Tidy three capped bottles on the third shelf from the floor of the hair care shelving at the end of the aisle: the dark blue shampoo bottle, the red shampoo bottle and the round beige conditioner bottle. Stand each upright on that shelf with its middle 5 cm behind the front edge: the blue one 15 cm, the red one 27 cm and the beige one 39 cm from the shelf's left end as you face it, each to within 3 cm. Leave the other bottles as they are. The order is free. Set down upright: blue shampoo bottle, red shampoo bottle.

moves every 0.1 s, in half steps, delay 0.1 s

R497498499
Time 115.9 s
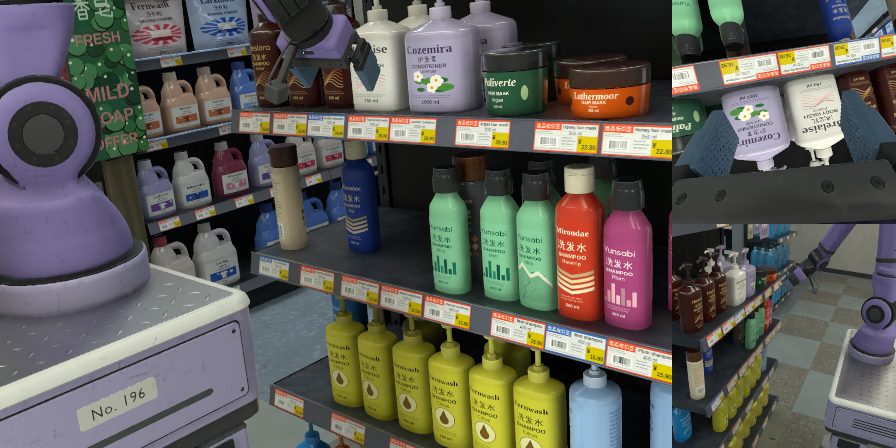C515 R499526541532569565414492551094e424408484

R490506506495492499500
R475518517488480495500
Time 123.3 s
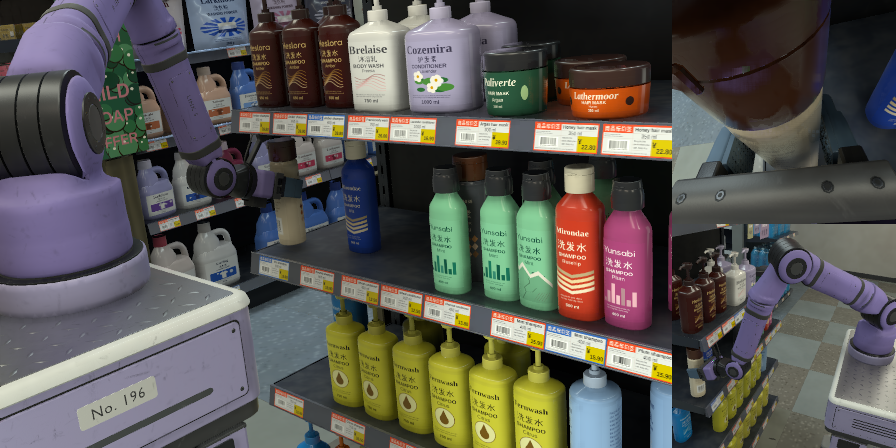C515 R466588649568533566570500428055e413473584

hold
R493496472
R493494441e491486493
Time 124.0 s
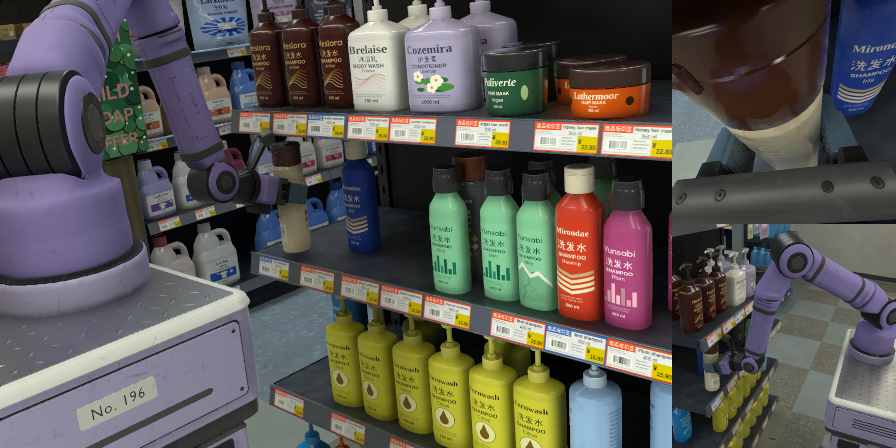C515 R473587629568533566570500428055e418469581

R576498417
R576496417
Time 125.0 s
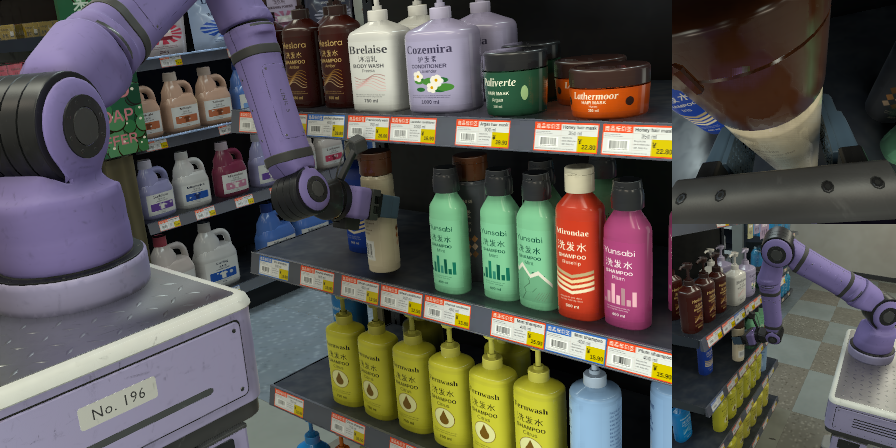C515 R516588589567533566570500429055e454472574

R551510488
R525514499
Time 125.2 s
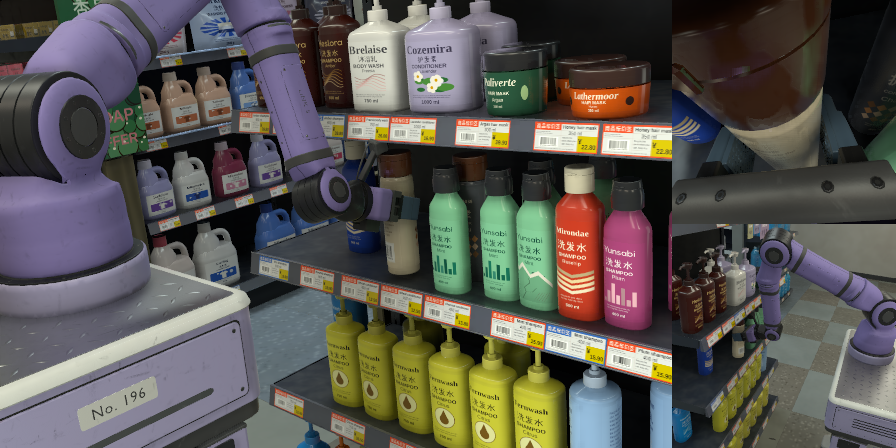C515 R523590588568533566570500428055e458474573

R504510502
R500502500500500500521
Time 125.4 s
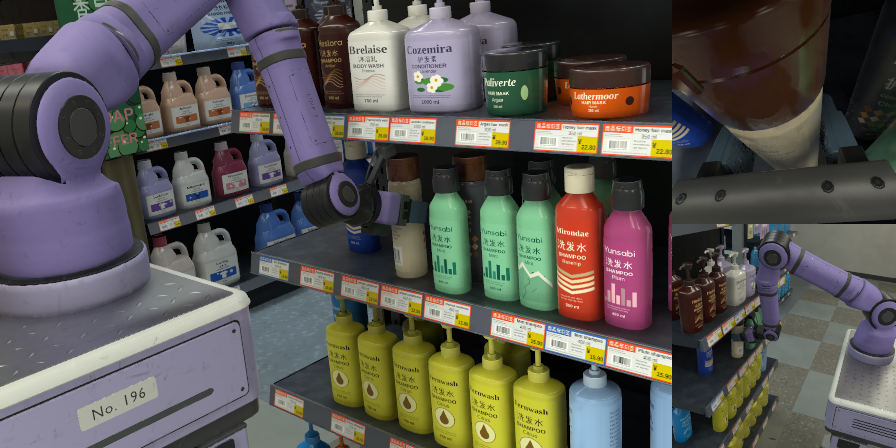C515 R523591588568533566570500428055e459476573

R497500499
hold
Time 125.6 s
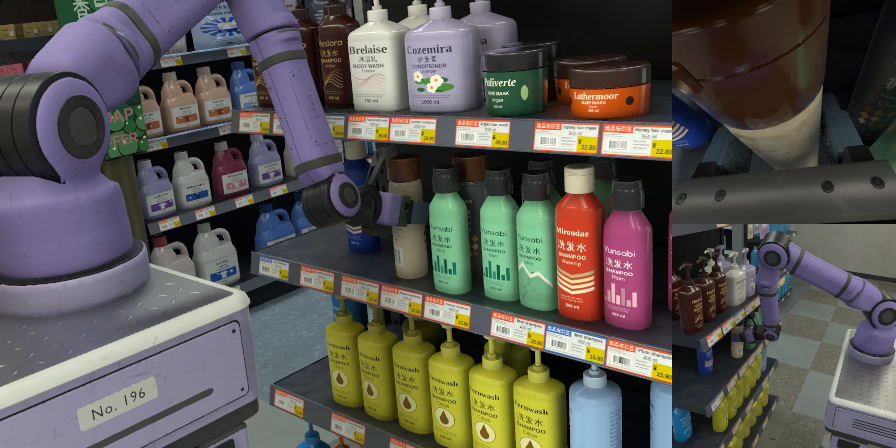C515 R523591588568533566570500428076e459476573

hold
R499498498
hold
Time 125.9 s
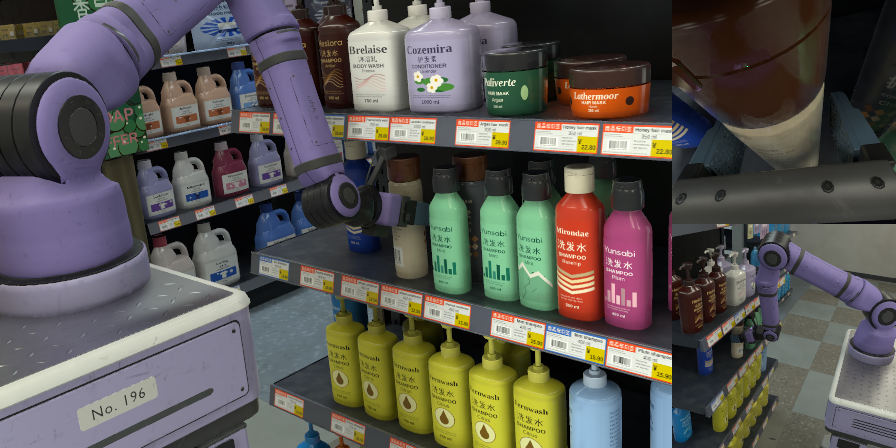C515 R523591588568533566570500428076e459476573

hold
R476498479
R452498463502500499500
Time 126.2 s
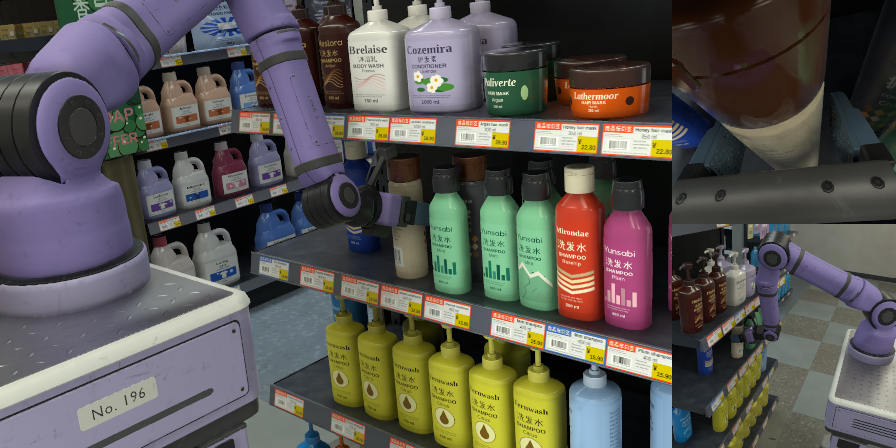C515 R520591585568533566570500428076e459476573

R429496463503500498500
R413498475502500496506e461506521
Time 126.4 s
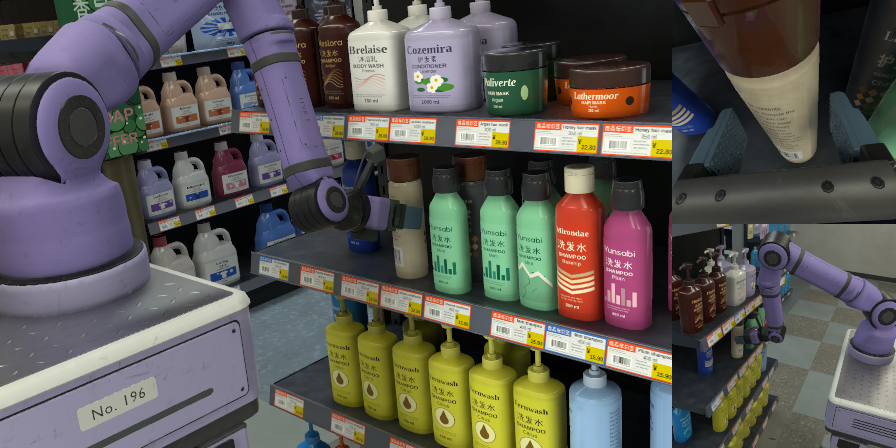C515 R514591582568532566570500428076e457476574

R409498512502500496500e442504528
R416496550504500495504
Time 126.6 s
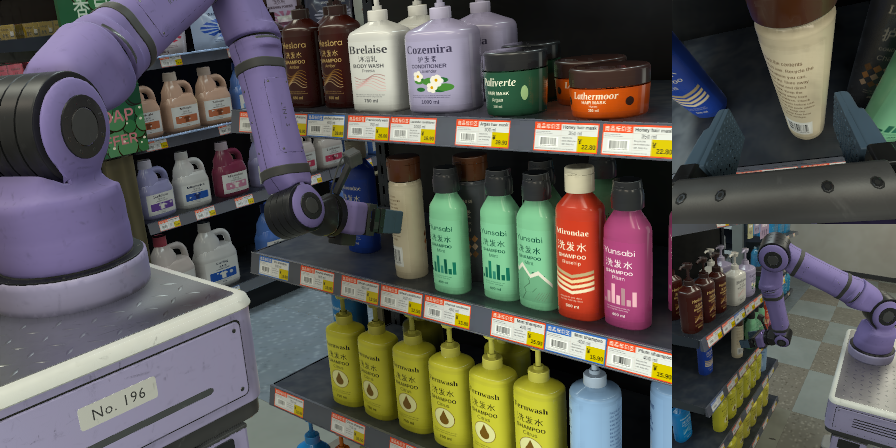C515 R504591583568531566570500428082e451476577

R421496570
R426496574503500498505
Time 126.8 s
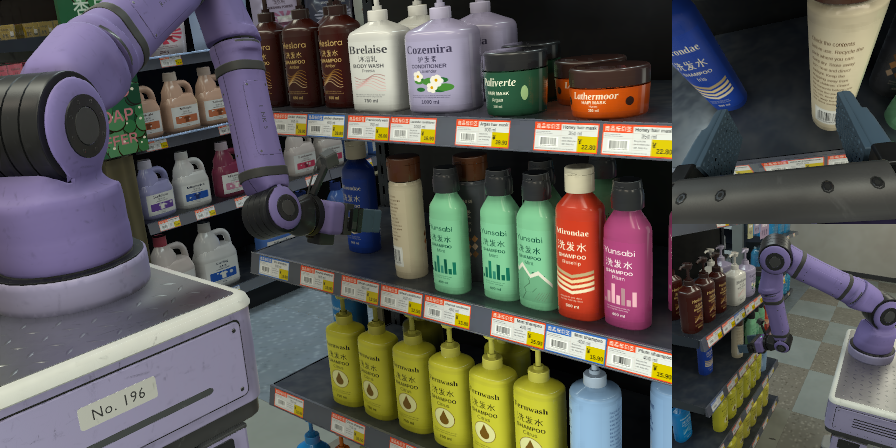C515 R494590592569529567570500428092e444475579

R427496576504500495500
R433496579504500495503
